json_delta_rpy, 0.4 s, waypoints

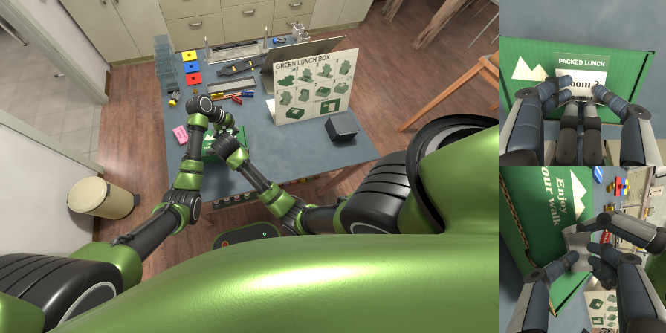R 552 -29 108, 82 -7 -57, 56 -6 82, 11, tips 0 -14 145, 12 14 147, -12 15 147. L 579 -33 96, 7 -1 -100, -11 -99 0, 32, tips 0 25 145, 12 -23 146, -12 -24 146. Base. Camera 87 -15 821, 40 -10 -91, -26 -97 0

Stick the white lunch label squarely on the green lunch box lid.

{"right": {"position": {"x": -0.1, "y": 0.1, "z": -9.6}, "rotation": {"roll": -0.3, "pitch": 0.6, "yaw": 0.1}, "grip": 0.28, "thumb": {"thumb_x": 0.0, "thumb_y": -28.6, "thumb_z": 5.1}, "index": {"index_x": 0.0, "index_y": -4.9, "index_z": -1.6}, "middle": {"middle_x": 0.0, "middle_y": -3.9, "middle_z": -1.8}}, "left": {"position": {"x": 4.0, "y": 23.2, "z": 32.6}, "rotation": {"roll": -0.2, "pitch": -2.9, "yaw": -0.1}, "grip": 0.41, "thumb": {"thumb_x": 0.0, "thumb_y": 12.2, "thumb_z": 1.0}, "index": {"index_x": 0.0, "index_y": -12.1, "index_z": 1.0}, "middle": {"middle_x": 0.0, "middle_y": -12.0, "middle_z": 1.1}}, "base": {"forward": 0.1, "left": 0.0, "turn_left": 0.0}}
